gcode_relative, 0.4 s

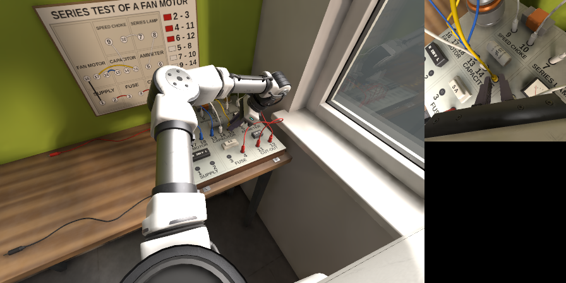R 729 -291 62, 25 53 -81, 90 -44 0, 18. Base. Camera 244 -28 567, 63 -24 -74, -35 -94 0

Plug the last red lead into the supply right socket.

G91 G1 X-1.8 Y-2.2 Z4.5 A0.0 B0.0 C0.0 S24.0
